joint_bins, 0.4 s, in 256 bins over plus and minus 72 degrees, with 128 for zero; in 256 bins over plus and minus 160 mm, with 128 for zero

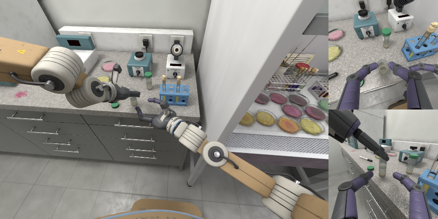R joints 28 8 -61 93 3 -20 116, 465 115 72, 64 76 -12, 77 -64 0, 46, tips 0 -32 146, 0 31 147. L joints 108 34 -118 120 -46 -44 -118, 511 177 99, 75 -18 -64, -24 -97 0, 22, tips 0 19 146, 0 -20 146. Torso joints 526. Camera 97 7 482, 65 5 -76, 8 -100 0

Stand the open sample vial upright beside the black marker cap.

128 128 128 128 128 128 128 93 128 128 128 128 128 128 132 142 127 128 120 130 133 15 128 128 128 128 128 128 128
